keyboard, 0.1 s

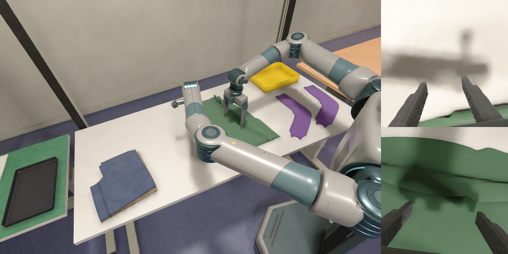R 173 827 883, 0 100 0, 61 0 -80, 119. L -50 795 767, 0 100 0, -36 0 93, 64. Base. Camera 886, -7 71 70, 100 9 0

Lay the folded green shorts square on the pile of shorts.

R> f4 z9 L> f2
